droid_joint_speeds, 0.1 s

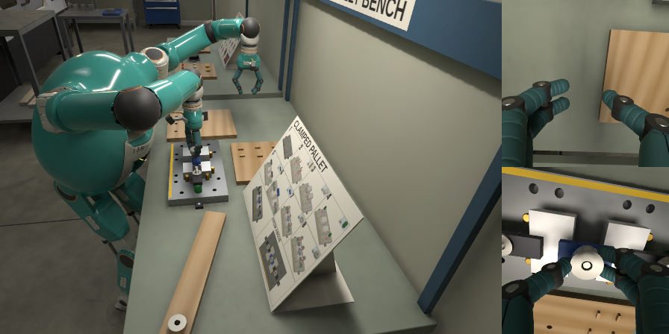R joints 123 48 -81 123 104 -81 -28, 352 -24 96, 0 1 -100, -61 79 0, 26, tips 0 -22 145, 12 21 147, -12 22 147. L joints 92 96 -48 113 -71 102 -109, 418 345 176, -1 0 -100, -90 -44 1, 36, tips 0 28 146, 12 -26 146, -12 -26 147. Torso joints 417. Base. Camera 769 -869 663, -21 80 -56, 96 28 3

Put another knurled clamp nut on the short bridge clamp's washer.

[0.36, 0.08, -0.26, 0.05, 0.16, 0.23, 2.07, 0.91, 0.000, 0.000, 0.000, 0.000, 0.000, 0.000, 0.000, 0.000, 0.000, 0.08, 0.03, 0.05, 0.00, 0.04, 0.06, 0.01, 0.71, 0.000, 0.000, 0.000, 0.000, 0.000, 0.000, 0.000, 0.000, 0.000, -0.022, 0.000, 0.000, 0.00]
